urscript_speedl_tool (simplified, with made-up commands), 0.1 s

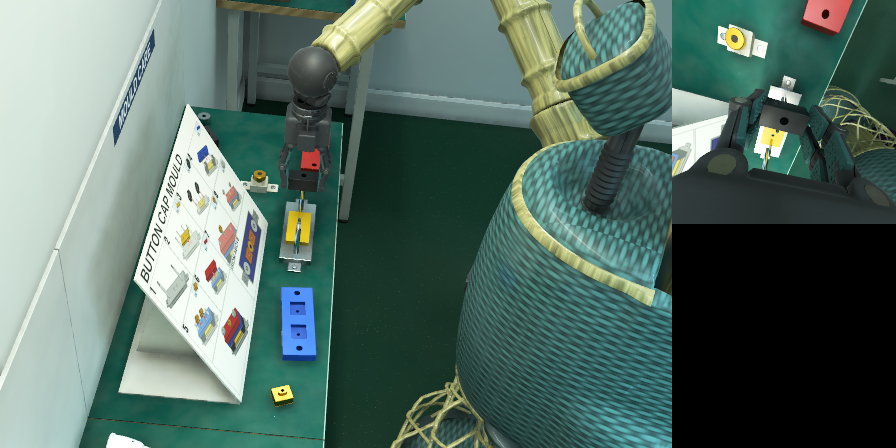R 41 999 1225, 1 100 0, 100 -1 -4, 56. Camera 1099, 7 67 74, 99 -10 0

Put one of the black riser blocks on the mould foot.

speedl(in_tool([0.000, 0.000, 0.000, 0.00, 0.00, 0.00]), a=5)
rq_move(151)
